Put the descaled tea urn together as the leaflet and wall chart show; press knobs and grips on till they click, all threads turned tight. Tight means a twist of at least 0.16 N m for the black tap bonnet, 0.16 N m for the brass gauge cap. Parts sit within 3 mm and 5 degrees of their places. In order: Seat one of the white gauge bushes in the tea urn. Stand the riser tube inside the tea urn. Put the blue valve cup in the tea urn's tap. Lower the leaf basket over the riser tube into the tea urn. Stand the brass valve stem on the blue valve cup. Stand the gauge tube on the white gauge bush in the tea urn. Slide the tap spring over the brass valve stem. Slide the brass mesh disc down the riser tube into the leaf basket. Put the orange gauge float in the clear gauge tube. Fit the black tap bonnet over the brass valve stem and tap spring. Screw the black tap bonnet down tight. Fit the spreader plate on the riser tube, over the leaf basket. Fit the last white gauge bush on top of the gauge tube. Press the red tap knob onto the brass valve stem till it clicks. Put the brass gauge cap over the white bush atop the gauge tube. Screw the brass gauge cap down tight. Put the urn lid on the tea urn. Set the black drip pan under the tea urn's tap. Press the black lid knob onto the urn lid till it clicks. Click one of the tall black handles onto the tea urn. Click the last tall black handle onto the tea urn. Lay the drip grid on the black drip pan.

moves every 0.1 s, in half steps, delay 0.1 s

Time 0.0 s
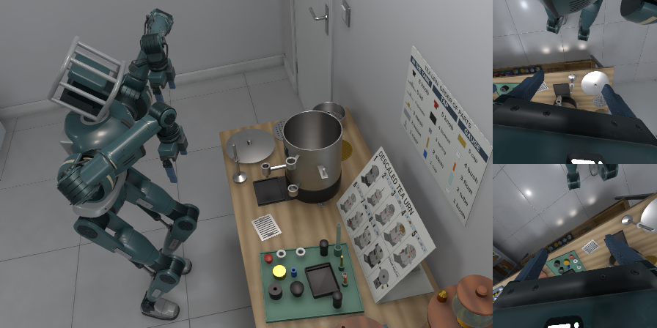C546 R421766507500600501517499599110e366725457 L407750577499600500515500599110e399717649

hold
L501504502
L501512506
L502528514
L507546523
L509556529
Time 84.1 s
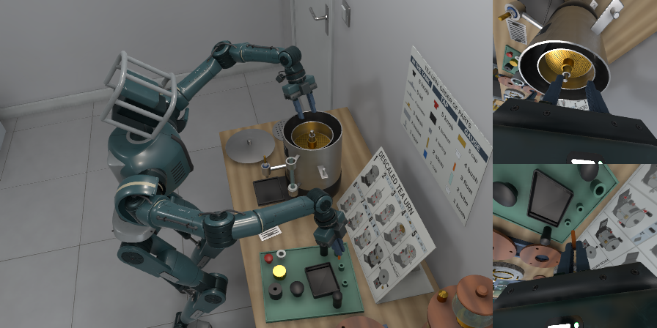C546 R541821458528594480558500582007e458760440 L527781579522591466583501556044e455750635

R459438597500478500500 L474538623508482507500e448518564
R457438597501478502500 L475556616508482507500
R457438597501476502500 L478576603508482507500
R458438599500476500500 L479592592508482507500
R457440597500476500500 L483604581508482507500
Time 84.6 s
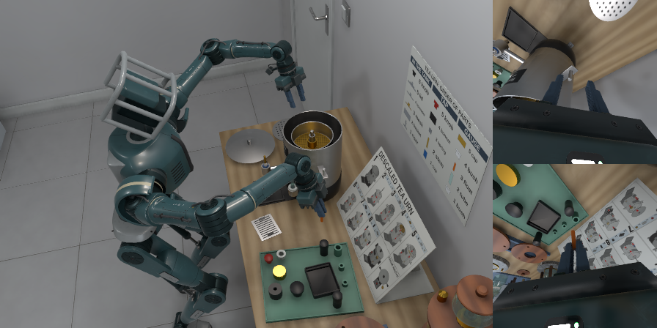C546 R530804483532594487539500592007e455749442 L520795609522595476573501569044e443756652

R457440597500476500500e499460536 L484610574507484506500e470536530
R457440597501476502500 L485610571507484506500
R457438597501478502500 L483610572508484507500
R457440597500478500500 L484610569506484508500
R459440597500476500500 L484610569505484506500
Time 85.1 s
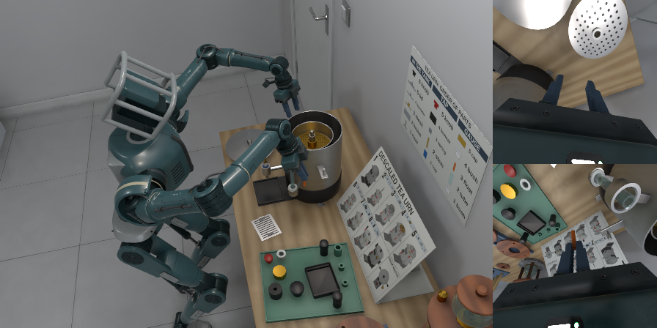C546 R518786512534594494517500599007e455738454 L515827630518597486560500580044e434768661

R462444589500478500500 L484602565505484506500e493526508
R466452578500482500500 L486590560505486506500e497520504
R475466556500486500500 L491564542504490503500e496512502
R485480534501492502500 L493542528501492502500
R494488516 L499516512501496502500
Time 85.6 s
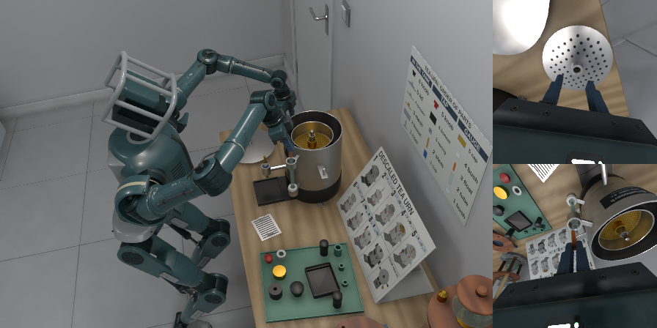C546 R510776530534594499502500600007e455734465 L512847643516598491551500586044e433773662

hold
hold
hold
hold
hold
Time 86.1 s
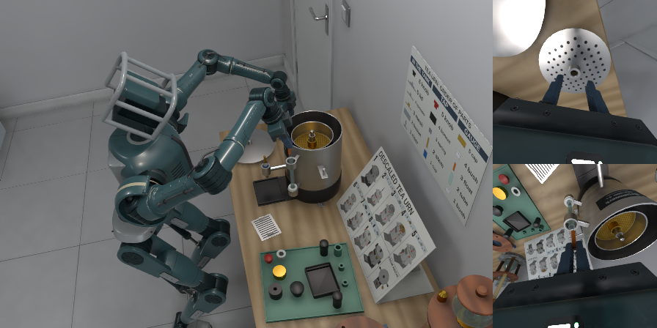C546 R510775530534594500502500600007e455733465 L512848644515599491551500586044e433774662

R501504497
R503508496499498498500e501496493
R503512496e501496493
R504512498502500499500
R502514499
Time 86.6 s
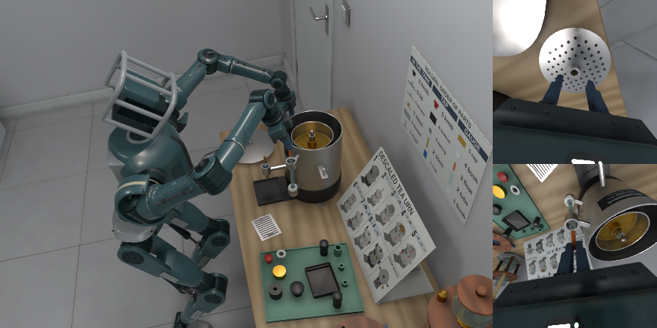C546 R510777530534594500501500600007e456733464 L512848644515599491551500586044e434773662

R502510499
R500510500
R500512500
R500512500
R500512500
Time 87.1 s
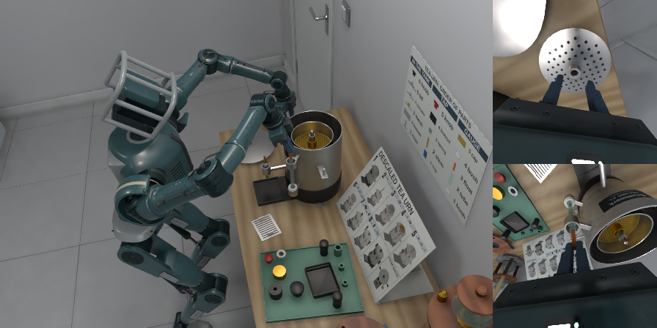C546 R511780530535594500501499600007e456734463 L512848644515599491551500586044e433773662

R500512500
R500512500
R500512500
R500512500
R500512500
